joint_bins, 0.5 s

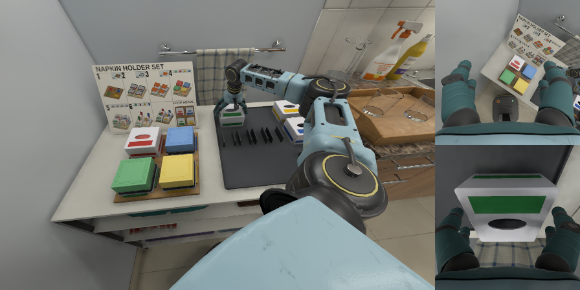R joints 90 72 -93 78 82 -78 -47, 529 -512 60, 18 -13 -97, 57 82 -1, 112, tips 19 -76 125, 19 76 125, -19 76 125, -19 -76 125. L joints 164 -5 -122 32 -41 101 -56, 445 30 611, 64 -7 -77, -4 -100 6, 112, tips 19 66 131, 19 -66 131, -19 -66 131, -19 66 131. Torso joints 606. Base. Head -41 49. Camera 111 -54 503, 49 -43 -75, -66 -75 0

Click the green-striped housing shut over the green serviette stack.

128 127 128 127 128 129 128 241 128 138 133 128 118 133 128 117 133 128 139 133 128 128 128 127 128 128 128 255 128 128 128 128 128 128 128 128 128 128 128 128 128 128 128 128 128 128
